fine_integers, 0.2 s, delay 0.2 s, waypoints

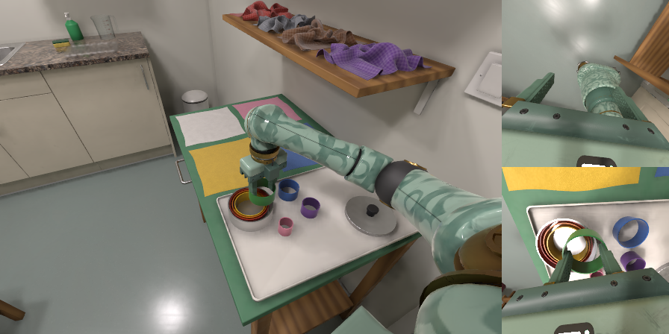R 485 -309 901, 0 0 -100, -1 -100 0, 49. L 321 218 914, 1 -1 -100, 0 -100 1, 110. Base. Head -33 42. Camera 137 -46 1377, 62 -40 -67, -54 -84 0
48482,-30888,90138,31398,-160,-59,4891,32064,21768,91379,31330,-20,100,11000,0,0,0,-5752,7338

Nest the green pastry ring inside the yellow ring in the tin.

49098,-26997,89538,31482,-228,-147,5538,32113,21808,91347,31418,0,-6,11000,-10,-15,3,-5755,7338
